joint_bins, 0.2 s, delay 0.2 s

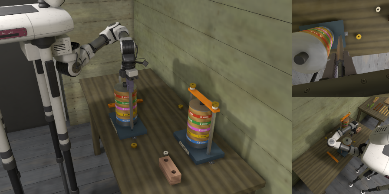R joints -25 105 73 134 69 91 -107, 471 -236 1047, 2 -1 -100, -8 -100 1, 16. Torso joints 665. Base. Camera -88 -1309 1673, 45 75 -49, 85 -52 0

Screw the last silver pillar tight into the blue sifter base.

128 127 131 129 131 126 127 0 128 128 128 128
